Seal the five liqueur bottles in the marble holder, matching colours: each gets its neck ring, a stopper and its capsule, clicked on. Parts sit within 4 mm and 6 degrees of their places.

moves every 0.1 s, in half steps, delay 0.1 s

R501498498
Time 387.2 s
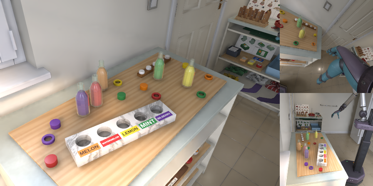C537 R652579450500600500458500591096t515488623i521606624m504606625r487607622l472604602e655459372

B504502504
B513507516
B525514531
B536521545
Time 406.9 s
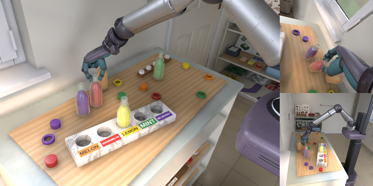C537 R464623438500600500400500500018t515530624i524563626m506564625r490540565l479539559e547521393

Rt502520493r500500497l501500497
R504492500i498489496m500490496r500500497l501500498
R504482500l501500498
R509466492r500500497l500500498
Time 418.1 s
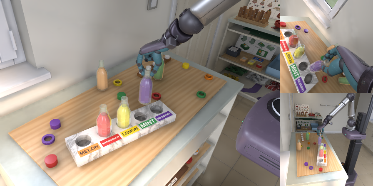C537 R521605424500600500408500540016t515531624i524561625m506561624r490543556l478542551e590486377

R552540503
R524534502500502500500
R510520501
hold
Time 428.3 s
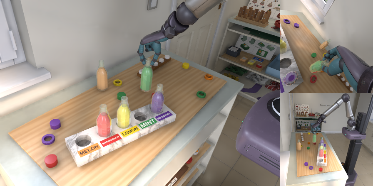C537 R515606442499600500405499532016t515531624i524561626m506562625r490542556l478541551e581492388

R473488371499472498500
R484494371499470498500
R497506382498474501500
R508520401498478501500
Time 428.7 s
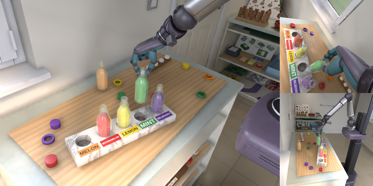C537 R511605422500600500402500518016t515531624i524561626m506562625r490542556l478541551e584489382

R512532431498484501500
R511536462
R507528484500496500500i497487495m500490496r500501500
R506516494
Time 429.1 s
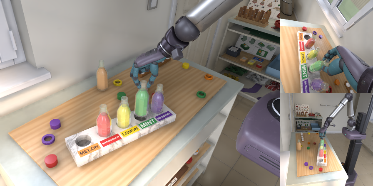C537 R512611411500600500400500509016t515531624i524561626m506562625r490542556l478541551e584489383

hold
hold
hold
hold
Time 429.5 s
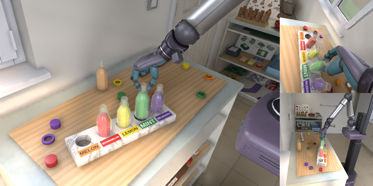C537 R512612411500600500400500509016t515531624i524561626m506562625r490543556l478541551e584489383

hold
hold
R504496502
hold
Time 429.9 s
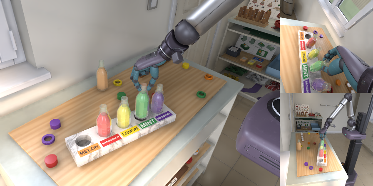C537 R512612411500600500400500509016t515531624i524561626m506562625r490543556l478541551e584490383

hold
hold
R503498501
R504502502
R504504507
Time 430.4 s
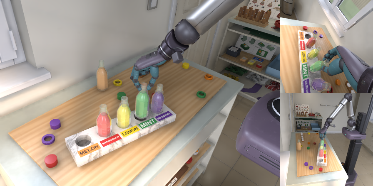C537 R512612411500600500400500509016t515531624i524561626m506562625r490543556l478541551e584490384

R504508507
R503510505
R503510501
R504510500
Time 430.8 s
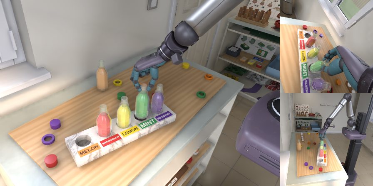C537 R512614412500600500400500509016t515531624i524561626m506562625r490543556l478541551e583491385

R504512500
R504512500
R503512501
R503512501
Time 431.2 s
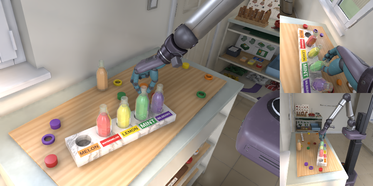C537 R512616412500600500400500509016t515531624i524561626m506562625r490543556l478541551e581491386

R503512501
R502512499
R502510499
R503510498
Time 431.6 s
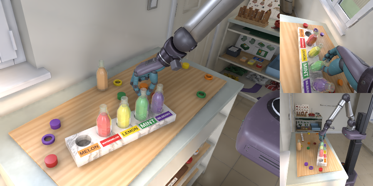C537 R512619412500600500400500509016t515531624i524561626m506562625r490543556l478541551e579493388

R504510500
Re496506509
R503502501
hold
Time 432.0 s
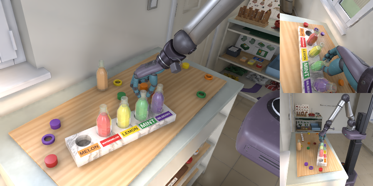C537 R512621412500600500400500509016t514531624i524561626m506562625r490543556l478541551e578493389

hold
Rt502521493m500491497
Rt501510497i499494498m500496498
Rt500499500i500501500m500501500
R502494499t500498500i500502500m500502500
R502488499t500496500i500504500m500504500
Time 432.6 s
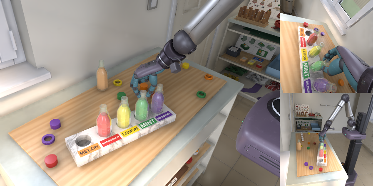C537 R512621412500600500400500509019t514529625i524562626m506563626r490543556l478541551e578493389

R503470501t500490500i500513500m500511500r500499502l500499501
R500452504t501486500i500514500m500512500r500497504l500499503
R485440522500504500500t501490500i500510500r500498506l501498506
R467440544500506500500t501497500r500499504l500500504
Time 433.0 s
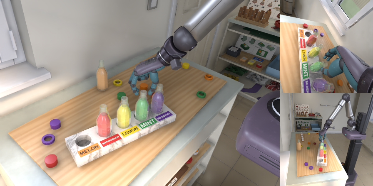C537 R512615413500600500400500509042t515518625i524575626m506574626r490541559l478540553e583491387

R445452570500510500500l500500502
R430466588500512500500r500500502l500500502
R423480599500514500500
R418486602500514500500r500500502
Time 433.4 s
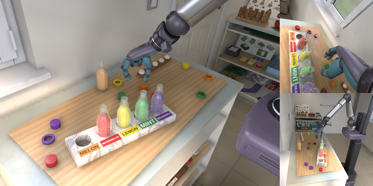C537 R502608425500600500401500514045t515517625i524576626m506576626r490540563l478540557e576494386

R418490604500514500500r500500502l500500502
R418492602501514502500r500500502e426558528
R418496602501514502500r500500502e428564531
R418498604501514502500l501500501e428574536
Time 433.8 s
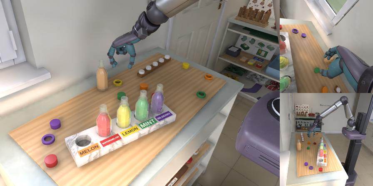C537 R487606442500600500403500522045t515517625i524576626m506576626r490540565l478540559e563503390

R418504604501514502500e429584538
R421510600501514502500e431592541
R429524586501512502500e441592542
R444536568501510502500e452586541
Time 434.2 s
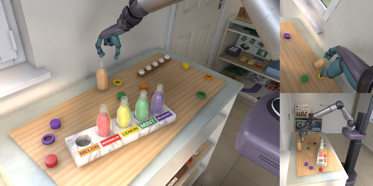C537 R475607458500600500404500529045t515517625i524576626m506576626r490540566l479540560e554514395

R466540545e469566531
R484536525501504502500e482542522
R496522509
hold
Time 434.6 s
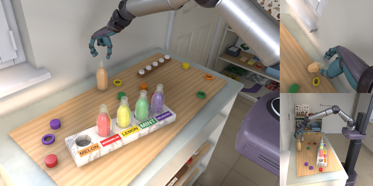C537 R467614468500600500406500534045t515517625i524577626m506576626r490540566l479540560e547527401

hold
hold
R504510500t500506500i500494500m500495500
R504522500
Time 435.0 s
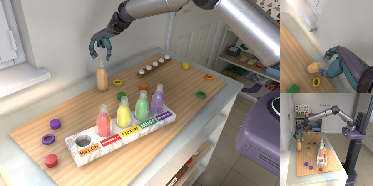C537 R466615468500600500406500534044t515517625i524576626m506576626r490540566l479540560e547527401

R504534500i500494500m500495500
R504538500t500505500i500494500m500494500
R504534500t500505500i500494500m500495500
R504524500t500505500i500493500m500494500
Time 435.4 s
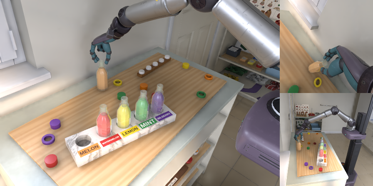C537 R467622468500600500406500534028t515525625i524567626m506568626r490540566l479540560e546530402

R503512498t500505500i500493500m500494500
Rt499505500i500493500m500494500
Rt499505500i499498500m500494500
Rt500502499i499497499m500499499
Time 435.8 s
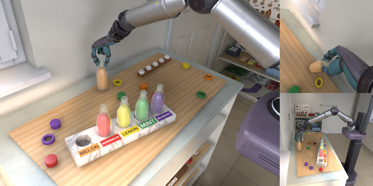C537 R467623468500600500406500534018t515529625i524561626m506562626r490540566l479540560e546530402

R503500501t501511497i499493498m500496498r500500499l500500499
Rt502519494i498489496m500492496r500500497l500500497
Rt502520493i498489496m500491496
Rt503520493i498488496m500490496r500500497
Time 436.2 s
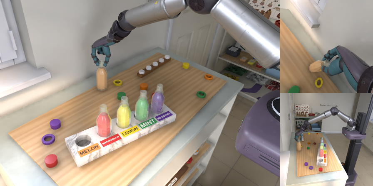C537 R466624468500600500406500534016t515531624i524561626m506562625r490540563l479540557e546531402

Rt503520493i498488496r500500497l501501498
Rl501501498
R504492500t503521493i497487496m499489496r500500497l501501498
R503480498r500500497l500500498
R502464487500498500500l500500498
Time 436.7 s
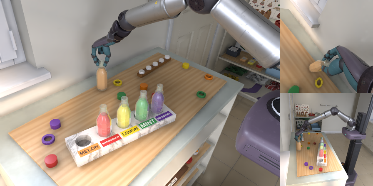C537 R467623468500600500406500534015t515530624i525560626m506561626r490540560l479541554e546530402

R500448468500496500500t503523492i497487495r500501497l500500498
R499442441500492500500
R496446412500488500500m500490495l500501498e516444452
R495454390500484500500e518442446
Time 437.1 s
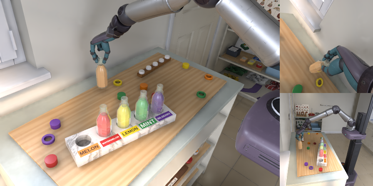C537 R466615459500600500405500530015t515530624i524560626m505561626r491541557l479541552e547523396

R494464377500482500500r499501499e520446443
R493470370500482500500e517452440
R493474370500482500500e518458442
R494476368500482500500
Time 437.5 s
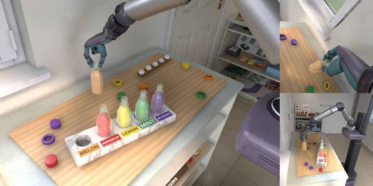C537 R464610438500600500402500520015t515530624i524560626m505561625r490542556l478542551e551513386

R495480369500482500500
R495480369500482500500
R495482369500482500500
R495482369500482500500
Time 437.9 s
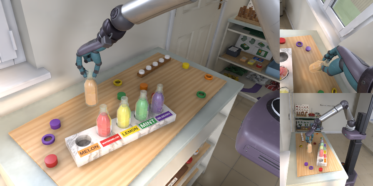C537 R463607415500600501400500510015t515530624i524560626m505561625r490542556l478542551e554508376

R497484369497482499500e516480452
R499488369497482499500e517482456
R505492371498482501500
R509504382500482500500
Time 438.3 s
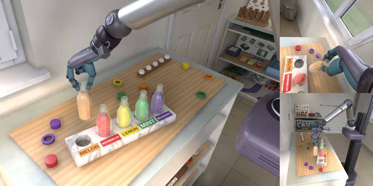C537 R462605392500600500400500499015t515530624i524560626m505561625r490542556l478542551e557504367

R514520403500486500500
R514530432500490500500
R511536462
R507528484
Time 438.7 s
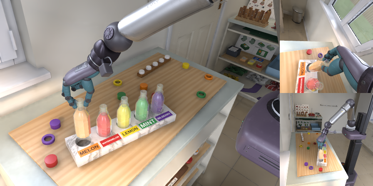C537 R463610379500600500400500492015t515530624i524560626m505561625r490542556l478542551e557504364

hold
hold
hold
hold
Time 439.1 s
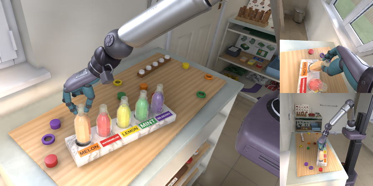C537 R463612378500600500400500492015t515530624i524560626m505561625r490542556l478542551e557505364

R501498502t502523492r500501499
R498502501
R497506502
R498508501
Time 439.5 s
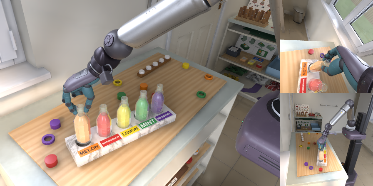C537 R463613378500600500400500492015t515530624i524560626m505561625r490543556l478542551e556505365

R503510501
R504510500
R504510500
R503510501
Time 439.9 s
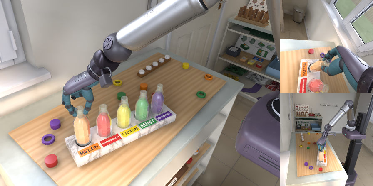C537 R463616378500600500400500492015t515530624i524560626m505561625r490543556l478542551e555506366

R503510501
R503510501
R504510500
R504512500
